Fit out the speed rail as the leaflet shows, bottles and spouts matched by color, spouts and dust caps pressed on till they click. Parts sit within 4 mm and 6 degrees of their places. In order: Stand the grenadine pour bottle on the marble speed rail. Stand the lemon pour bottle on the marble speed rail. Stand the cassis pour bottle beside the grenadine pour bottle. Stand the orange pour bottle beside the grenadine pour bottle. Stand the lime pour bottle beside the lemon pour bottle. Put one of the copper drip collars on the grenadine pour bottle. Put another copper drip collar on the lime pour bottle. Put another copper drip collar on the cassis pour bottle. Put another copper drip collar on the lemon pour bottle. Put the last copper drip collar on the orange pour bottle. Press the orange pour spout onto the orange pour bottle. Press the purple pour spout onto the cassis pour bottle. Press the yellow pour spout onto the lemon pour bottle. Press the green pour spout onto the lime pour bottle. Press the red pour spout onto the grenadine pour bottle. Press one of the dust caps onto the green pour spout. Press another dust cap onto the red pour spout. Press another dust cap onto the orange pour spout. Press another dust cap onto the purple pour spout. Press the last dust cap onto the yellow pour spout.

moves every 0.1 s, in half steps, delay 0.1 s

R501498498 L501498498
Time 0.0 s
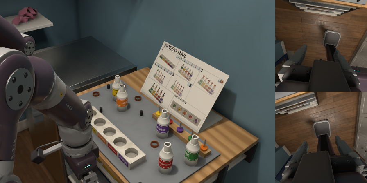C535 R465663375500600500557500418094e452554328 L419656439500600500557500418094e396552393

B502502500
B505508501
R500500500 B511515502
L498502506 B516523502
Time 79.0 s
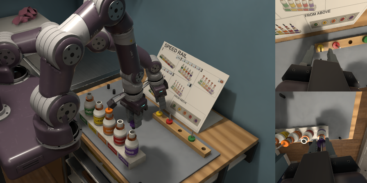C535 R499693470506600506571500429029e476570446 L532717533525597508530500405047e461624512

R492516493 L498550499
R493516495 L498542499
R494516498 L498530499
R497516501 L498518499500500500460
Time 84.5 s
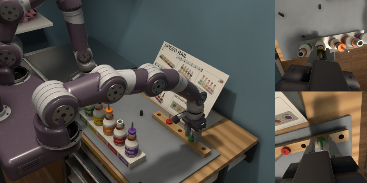C535 R562731494507600505556500417045e510635458 L463696514525597508531500405029e430574503

R498498499501500498490 L496516499
R496498499500500500490 L498512499
R498498499500500500490 L498512499
L498516499
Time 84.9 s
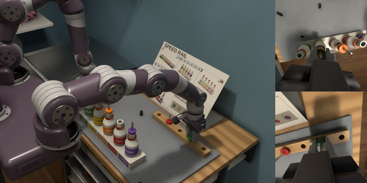C535 R561732494507600505556500417029e510635458 L464698514525596508531500405029e432576504

hold
hold
hold
R498498499
hold
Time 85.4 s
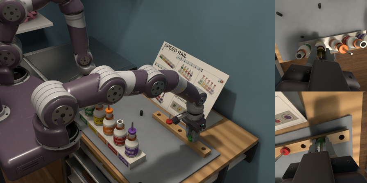C535 R562732494507600505556500417029e510636458 L464699514525596508531500405029e433576504

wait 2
L496508499
L496502499499500502518
L496500499
hold
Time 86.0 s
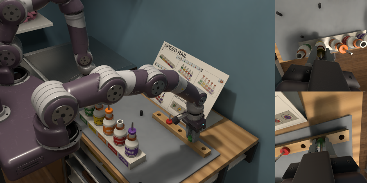C535 R562732494507600505556500417029e510635458 L464699514525597508531500405029e433576504

hold
hold
hold
R498496499 L498496499
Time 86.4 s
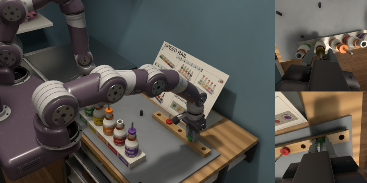C535 R562732494507600505556500417029e510635458 L464699514525597508531500405047e433576504

R498482499 L498484499
R496464501 L498468499
R484452503500498500500 L497444501
R475448506500496500500 L496428505499498502500
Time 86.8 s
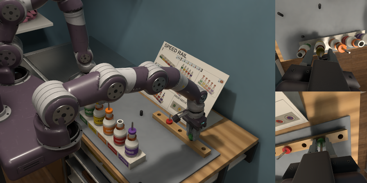C535 R562728494507600505556500417029e510631458 L464695514525597508531500405047e430573503

R468458507499496502500 L496438511499496502500
R464472511499494502500 L500458519499494502500
R466480513500494500500 L500470523499492504500
R466480511500494500500 L498474525498490506500
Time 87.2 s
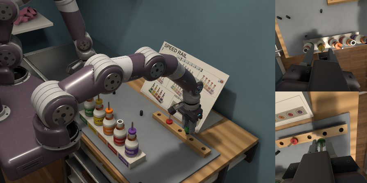C535 R556720496507600506559500419029e508619460 L463683516524597508534500406047e421565501

R464480511499494502500 L498474525499492504500
R449476518499490502500 L494472540499488504500
R423468525500484500500 L493468568497478508500
R403464533500480500500 L494470589496472511500
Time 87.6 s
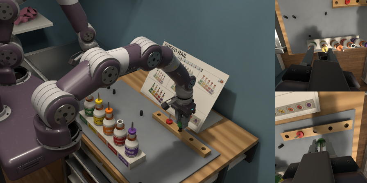C535 R547716499507600506564500423029e504611462 L463677523520598508541499409047e418562503

R398466536499480502500 L492476599495472513500
R398468536499478502500 L493484602493474513500
R400470536499478502500 L497490599494474511500
R399472534499476502500 L495496598494476511500
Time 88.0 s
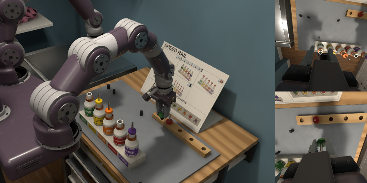C535 R526708507507600507575500434029e492599467 L462672543510599506558499419047e418564512

R399472534499474502500 L495498598495478509500
R397472533499474502500 L495500592495480507500
R396474535499474502500 L496504583497482508500
R396474535499474502500 L497504567498486506500
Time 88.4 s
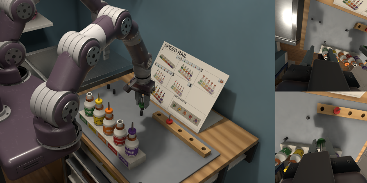C535 R504702514505600507586499448029e479591471 L462671564503600501571499430047e422571525

R398476536499472502500 L499504544499492502500
R397476533501472503500 L499502521
R397476533501472503500
R397476533500472500500
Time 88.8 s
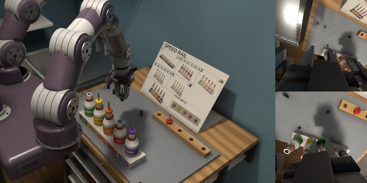C535 R482697522503600508594499467029e466586474 L462672575500600499576499435047e423576532

R397476533500474500500
R401478534501474503500
R409480533501476503500
R427484525499482502500
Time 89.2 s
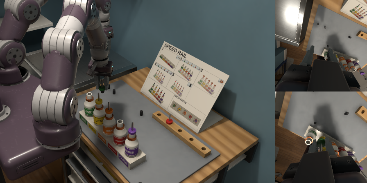C535 R460693529502600509599499486029e453584476 L461672575500600500576500435047e423576532

R450488516499488502500
R472494507501492503500
R489496500502496501500
R499498497
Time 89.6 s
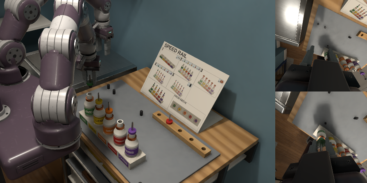C535 R448690534500600508600500496029e447585478 L462672575500600500576500435047e424576532

hold
hold
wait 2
R501498496 L502498494
hold
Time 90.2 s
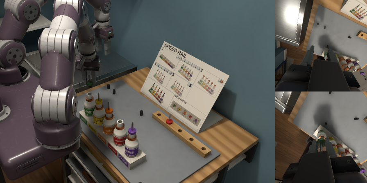C535 R448690534500600509600500497029e447585478 L462672575500600500576500435047e423576532

hold
R499498496
hold
R499500496
R498506489
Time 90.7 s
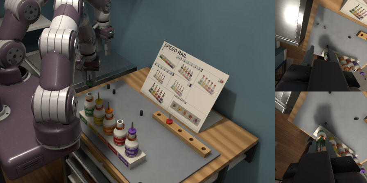C535 R448690533500600509600500497029e447584477 L462672575500600500576500435047e424576532

R497514480
R495516477
R495516479
R497516486
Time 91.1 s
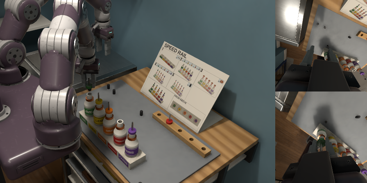C535 R447693531500600509600500497029e447585477 L462672575500600500576500435047e424576532

R498516493
R499516496
R501516496
R501516496
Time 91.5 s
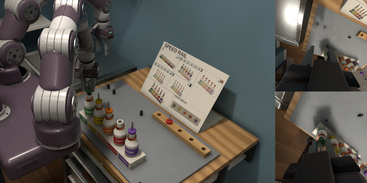C535 R447697529500600509600500497029e446586478 L462672575500600500576500435047e424576532

R499516497
R499516497
R499512497
R499514496
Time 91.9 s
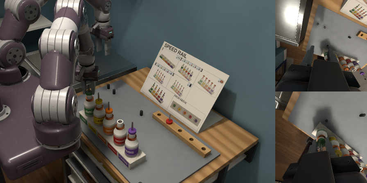C535 R447700529500600509600500497029e447589479 L462672575500600500576500435047e424576532

R501518498
hold
R499516496
R499516496500500500500
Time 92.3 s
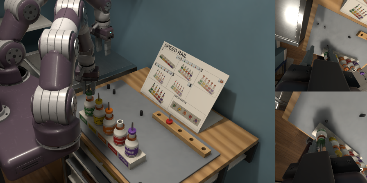C535 R447701529500600509600500497029e447589480 L462672575500600500576500435047e424576532

hold
R499514496
R499508496
R499502496500500500518
R499500496
hold
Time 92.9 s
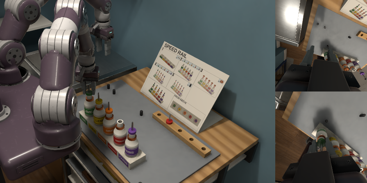C535 R447701529500600509600500497045e447589479 L462672575500600500576500435047e424576532

R499496497500500500500
R499494496 L499498496500500500485
R499482496 L501510496
R499466497 L506526500
